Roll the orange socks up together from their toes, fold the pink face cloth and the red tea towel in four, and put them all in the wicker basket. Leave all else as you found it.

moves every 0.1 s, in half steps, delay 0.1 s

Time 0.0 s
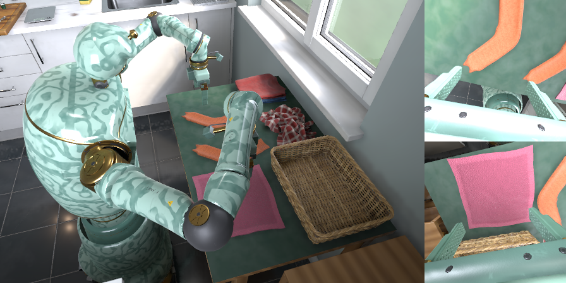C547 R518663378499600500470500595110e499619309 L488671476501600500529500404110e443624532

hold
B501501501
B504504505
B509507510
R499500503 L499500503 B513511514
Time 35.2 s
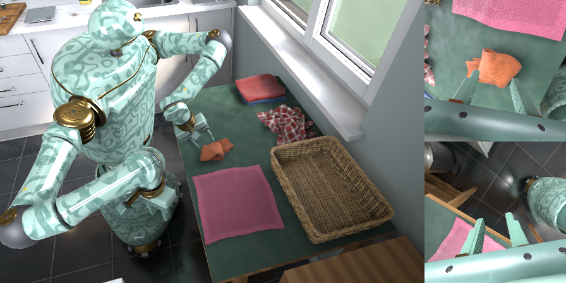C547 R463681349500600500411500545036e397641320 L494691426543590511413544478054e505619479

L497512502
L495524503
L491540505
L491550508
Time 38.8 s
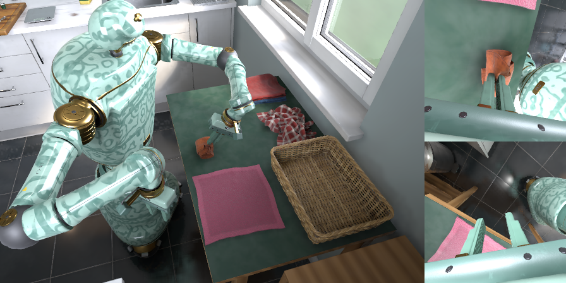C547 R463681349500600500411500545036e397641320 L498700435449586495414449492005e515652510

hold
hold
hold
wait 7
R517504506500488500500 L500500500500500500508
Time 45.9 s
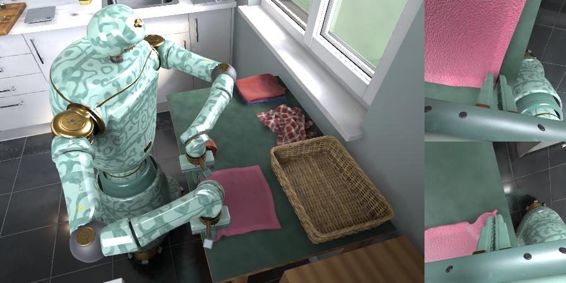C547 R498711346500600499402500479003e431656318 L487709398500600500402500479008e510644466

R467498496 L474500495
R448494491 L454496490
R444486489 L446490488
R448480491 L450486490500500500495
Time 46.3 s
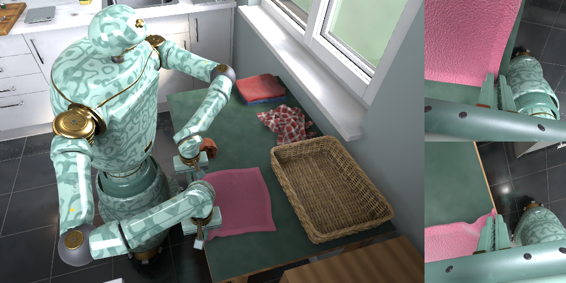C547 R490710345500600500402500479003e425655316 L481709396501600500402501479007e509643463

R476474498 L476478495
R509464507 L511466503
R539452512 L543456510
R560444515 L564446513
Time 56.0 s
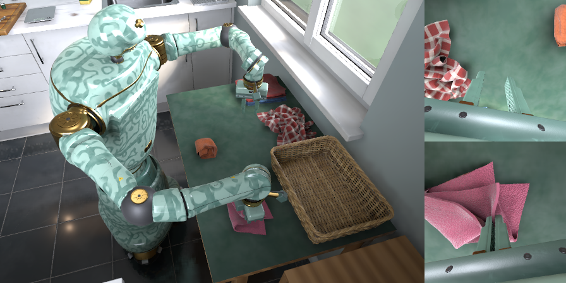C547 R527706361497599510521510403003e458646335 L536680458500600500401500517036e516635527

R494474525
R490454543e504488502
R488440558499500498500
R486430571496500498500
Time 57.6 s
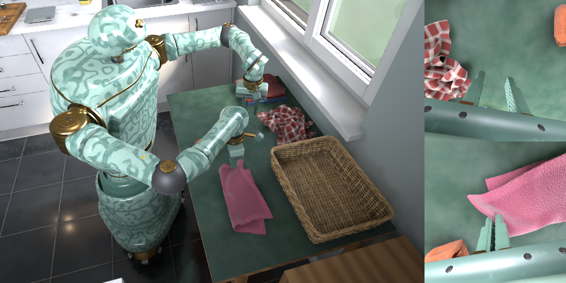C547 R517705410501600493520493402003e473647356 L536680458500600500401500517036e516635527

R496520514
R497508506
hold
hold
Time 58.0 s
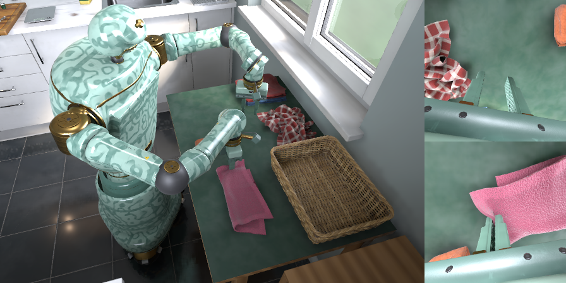C547 R516709413502600493520493402003e473648357 L536680458500600500401500517036e516635527

R500498500500500500503
hold
R498500501500500500514
R498498504
R497496506500500500508
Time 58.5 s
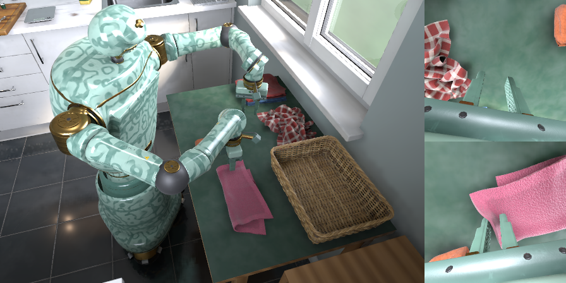C547 R516709413502600493520493402018e473648357 L536680458500600500401500517036e516635527

R495490515
R494482522
R497466518500498500500
R504454502501498502503
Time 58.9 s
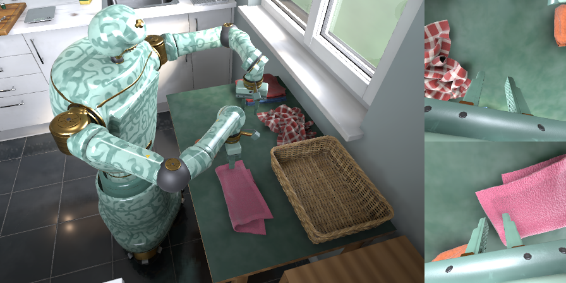C547 R515707416502600493520493402026e474647359 L536680458500600500401500517036e516635527

R519454470503498501500
R535460437504496500503e487482466
R544474413505494501500
R550488400505492501500
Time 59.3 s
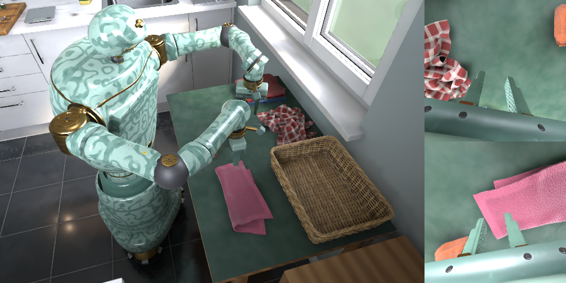C547 R520697410501600495523495403032e473642356 L536680458500600500401500517036e516635527

R553496397505492501500
R553498394505494501500
R553500397505494501500
R552504399503494501503
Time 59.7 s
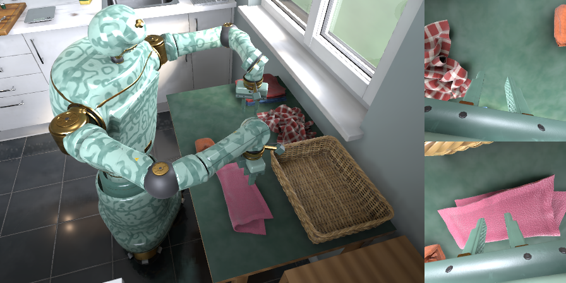C547 R531696387500600500528500404032e470640349 L536680458500600500401500517036e516635527

R546510410503494501500
R540516423
R527518444502498499500
R517516466
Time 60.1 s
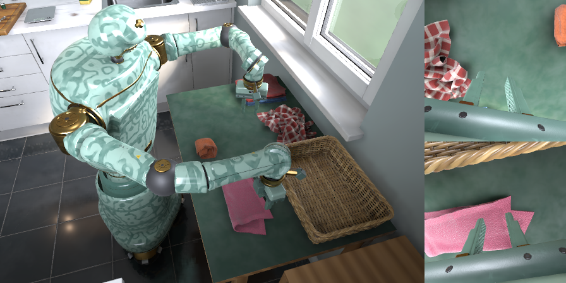C547 R542698367498600503531504405035e471640352 L536680458500600500401500517036e516635527

R508508486
hold
hold
hold
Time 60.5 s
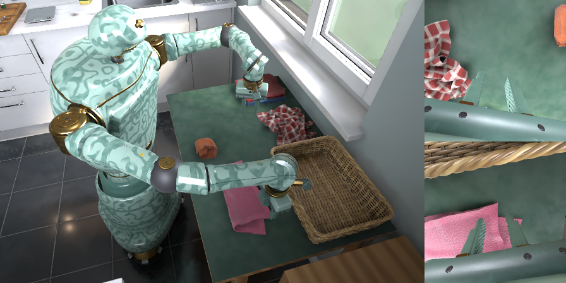C547 R544701362499600504532504405035e473641354 L536680458500600500401500517036e516635527

hold
hold
R499498503
hold
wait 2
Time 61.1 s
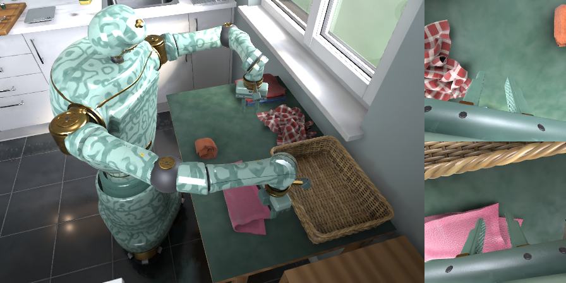C547 R544701363499600503532504405035e473641354 L536680458500600500401500517036e516635527

R500510500500498500497
R501532502500496500500
R500544504500494500500
R499542503500494500500
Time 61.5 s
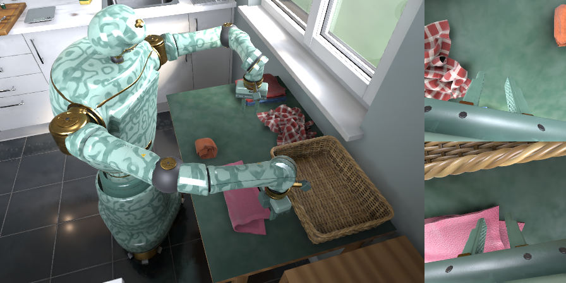C547 R545707363499600503535504406032e473644356 L536680458500600500401500517036e516635527

R500532500500494500500
R498522501
R498514501
hold
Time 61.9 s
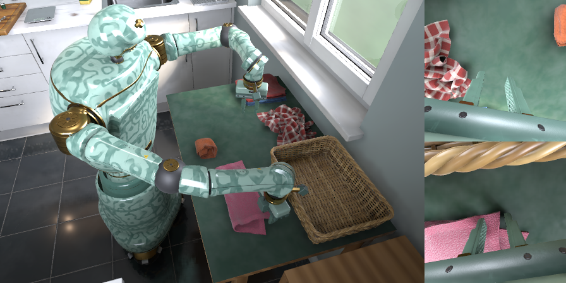C547 R545711363499600504537504407032e474647357 L536680458500600500401500517036e516635527

R499508503500500500492
R497506506
R497506506497500499490
R497506506
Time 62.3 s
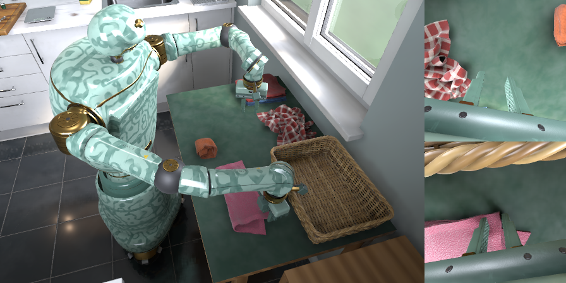C547 R544711364498600504537504407017e473647357 L536680458500600500401500517036e516635527

R495506508499500498492
R494506510500500500500
R494506510500500500495
R494506513
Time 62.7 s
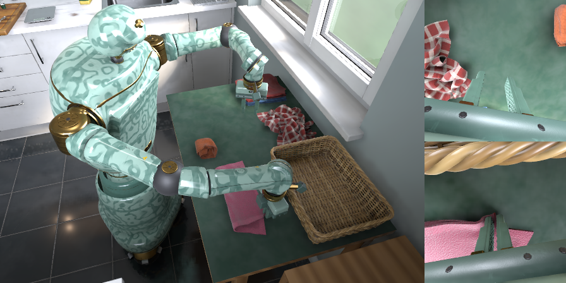C547 R544711366499600503537503407003e473647355 L536680458500600500401500517036e516635527

hold
R495506508
hold
hold
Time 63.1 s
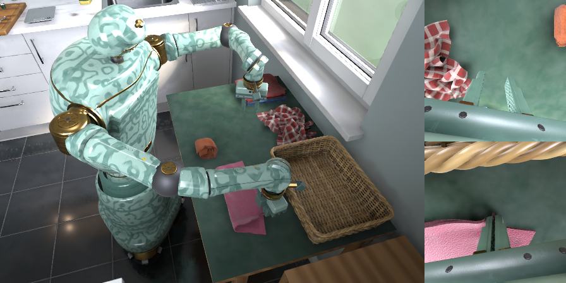C547 R544711366500600502537502407003e472647355 L536680458500600500401500517036e517635527

hold
R494498501501504502500
R489490497498506501500
R485480486497508499500
R480472475496512498500
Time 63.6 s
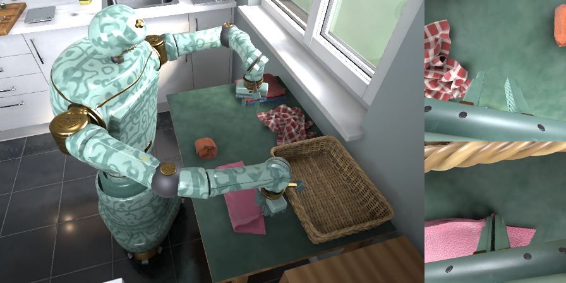C547 R543710366499600502535502406003e472646353 L536680458500600500401500517036e516635527

R477474465497516499500
R474482460498520501500
R475492461500520500500
R480498466500518500500
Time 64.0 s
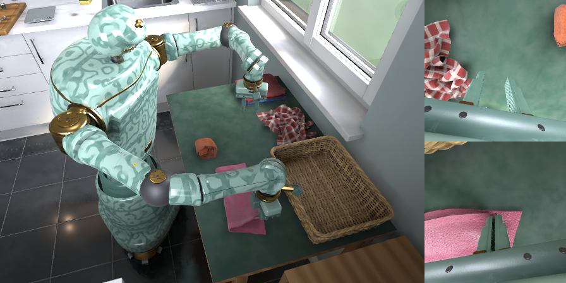C547 R538705359500600500524500403003e467643345 L536680458500600500401500517036e516635527

R491508477500514500500
R503514489500510500500
R507514496500506500500
R505512501500504500500
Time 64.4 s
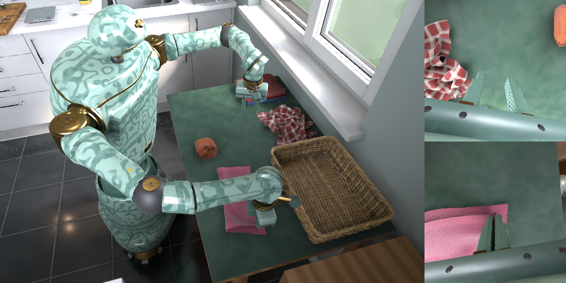C547 R536707354500600500513500401003e465644341 L536680458500600500401500517036e516635527

hold
hold
R500498500
hold
hold
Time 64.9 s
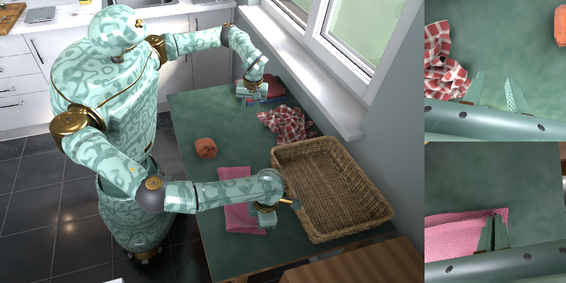C547 R537708354500600500512500401003e465645343 L536680458500600500401500517036e516635527

R500500500500500500510
R499498498500500500504
R499498498500500500505
R500498496
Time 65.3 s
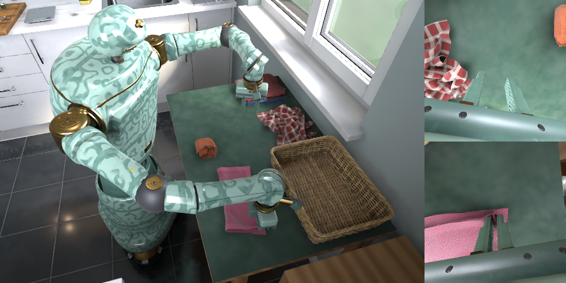C547 R537708354500600500512500401004e465645343 L536680458500600500401500517036e516635527

R501494490500500500518
R500486481
R500474481499500498519
R497460490
